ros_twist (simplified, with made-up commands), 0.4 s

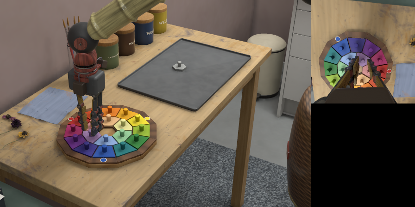R 778 125 911, 1 0 -100, 98 -21 1, 27. Base. Camera 339 1233 1721, 18 -83 -53, -98 -21 0

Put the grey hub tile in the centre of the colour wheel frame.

twist: {linear: {x: -0.042, y: -0.119, z: 0.058}, angular: {x: -0.01, y: 0.00, z: -0.16}}
gripper: {position: 0.027}
cmd_vel: {linear: {x: 0.000, y: 0.000}, angular: {z: 0.000}}
